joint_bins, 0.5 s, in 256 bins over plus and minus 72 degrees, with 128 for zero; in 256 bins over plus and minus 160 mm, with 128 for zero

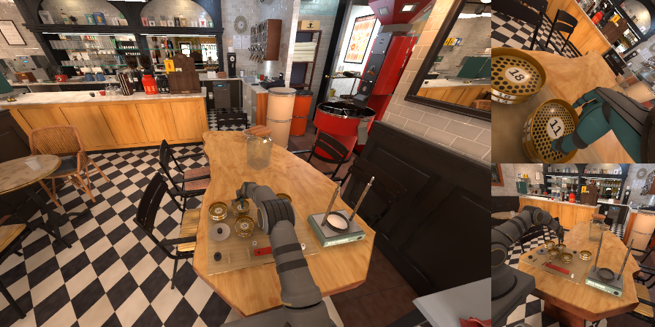R joints 0 62 2 63 8 19 -15, 684 38 76, 0 0 -100, 99 14 0, 44, tips 13 1 104, 13 78 105, 5 37 63. Torso joints 557. Base. Camera 27 141 788, 81 -17 -56, -20 -98 0

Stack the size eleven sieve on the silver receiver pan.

128 132 129 127 128 124 127 138 128 128 128 128 128 128 128 128 128 128 128 128 128
